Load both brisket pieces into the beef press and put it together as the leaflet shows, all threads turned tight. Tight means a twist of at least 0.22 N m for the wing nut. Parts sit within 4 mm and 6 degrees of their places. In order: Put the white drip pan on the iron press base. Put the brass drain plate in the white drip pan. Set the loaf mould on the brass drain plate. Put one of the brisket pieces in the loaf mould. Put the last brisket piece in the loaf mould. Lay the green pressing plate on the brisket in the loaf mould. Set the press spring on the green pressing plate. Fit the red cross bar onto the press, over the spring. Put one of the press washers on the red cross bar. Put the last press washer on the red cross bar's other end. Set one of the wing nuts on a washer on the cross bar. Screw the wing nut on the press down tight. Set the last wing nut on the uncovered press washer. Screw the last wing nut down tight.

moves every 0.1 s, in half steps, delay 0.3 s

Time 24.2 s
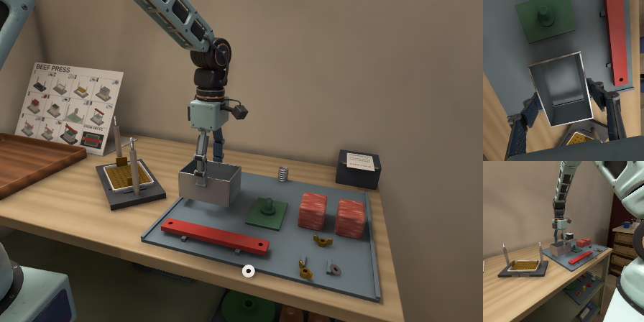C523 R479583429500600500471500404092e435469367

R411482577502538500500
R406482572502550500500
R400482563502556502500
R394482544502558502500
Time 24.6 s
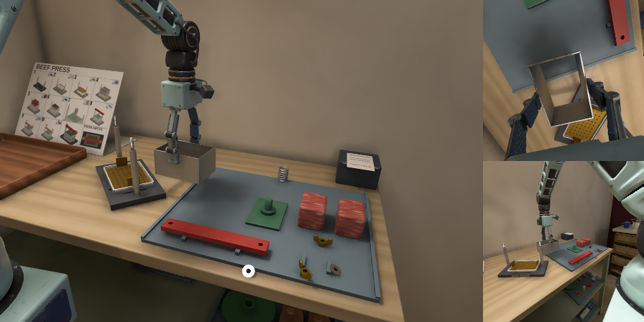C523 R460578445501600499455500411092e425471373

R389484525502556500500
R394490497502544500500
R411502478500528502500e451484475
R442510470500514502500e467486478
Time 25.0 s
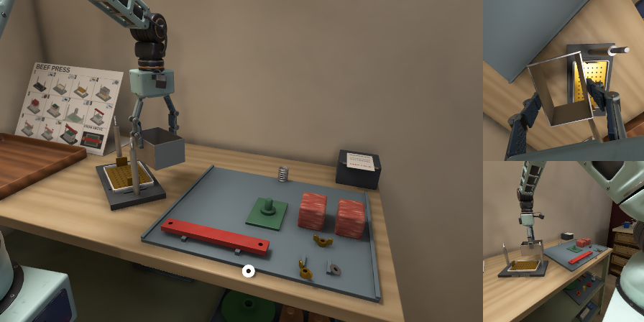C523 R437574455500600500422500437092e414474376

R465514474
R487508486
hold
hold
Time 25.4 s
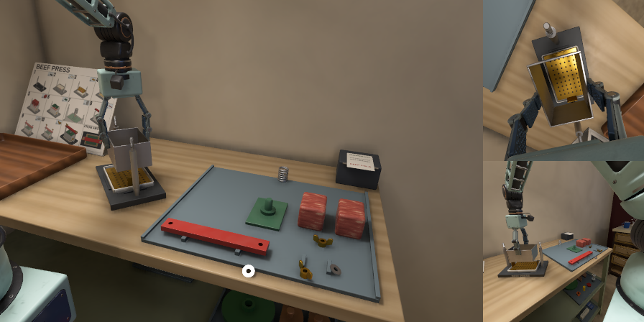C523 R422577450500600501414500449092e406470371

R500498500
R500500500
R500512500
R500526502498498502500
R500534502
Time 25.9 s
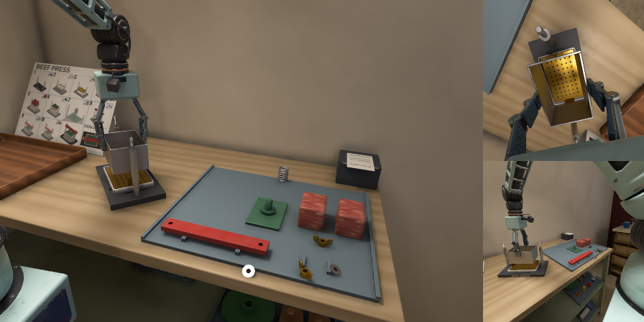C523 R422577450500600500414500448092e406470371

R500536502
R500530498
R500518498
R500506500
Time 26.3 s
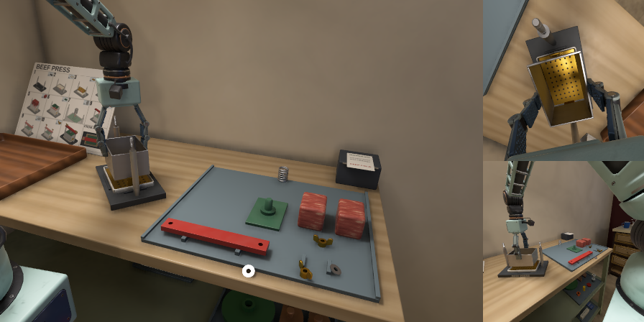C523 R422583450499600499415499448092e406473375

hold
hold
R500502500500500500514
hold
